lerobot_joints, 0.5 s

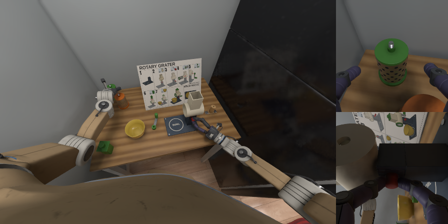R joints 19 24 -54 59 -4 42 -151, 449 -87 94, 56 83 2, -2 4 -100, 13, tips 0 -15 145, 0 14 145. L joints 22 14 -7 70 24 -40 107, 587 487 119, 71 46 -53, 54 -84 0, 92, tips 0 55 146, 0 -54 147. Torso joints 600. Base. Camera 88 12 659, 57 9 -82, 15 -99 0
{"right_j1.pos": 19.2, "right_j2.pos": 24.0, "right_j3.pos": -53.6, "right_j4.pos": 59.3, "right_j5.pos": -4.2, "right_j6.pos": 41.6, "right_j7.pos": -151.0, "right_grip.pos": 10, "right_thumb_x.pos": 0.0, "right_thumb_y.pos": -15.3, "right_thumb_z.pos": 144.8, "right_index_x.pos": 0.0, "right_index_y.pos": 13.8, "right_index_z.pos": 145.3, "left_j1.pos": 22.1, "left_j2.pos": 14.0, "left_j3.pos": -6.5, "left_j4.pos": 69.8, "left_j5.pos": 24.3, "left_j6.pos": -39.7, "left_j7.pos": 106.5, "left_grip.pos": 73, "left_thumb_x.pos": 0.0, "left_thumb_y.pos": 54.6, "left_thumb_z.pos": 145.7, "left_index_x.pos": 0.0, "left_index_y.pos": -53.7, "left_index_z.pos": 146.5, "t1.pos": 599.9, "forward.pos": 0.0, "left.pos": 0.0, "turn_left.pos": 0.0}

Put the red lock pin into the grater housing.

{"right_j1.pos": 19.3, "right_j2.pos": 24.0, "right_j3.pos": -53.7, "right_j4.pos": 59.1, "right_j5.pos": -4.2, "right_j6.pos": 41.5, "right_j7.pos": -151.0, "right_grip.pos": 0, "right_thumb_x.pos": 0.0, "right_thumb_y.pos": -12.9, "right_thumb_z.pos": 143.8, "right_index_x.pos": 0.0, "right_index_y.pos": 9.8, "right_index_z.pos": 143.8, "left_j1.pos": 27.6, "left_j2.pos": 13.4, "left_j3.pos": -6.2, "left_j4.pos": 57.9, "left_j5.pos": 22.4, "left_j6.pos": -32.9, "left_j7.pos": 108.4, "left_grip.pos": 73, "left_thumb_x.pos": 0.0, "left_thumb_y.pos": 54.7, "left_thumb_z.pos": 145.7, "left_index_x.pos": 0.0, "left_index_y.pos": -53.9, "left_index_z.pos": 146.5, "t1.pos": 599.9, "forward.pos": 0.0, "left.pos": 0.0, "turn_left.pos": 0.0}
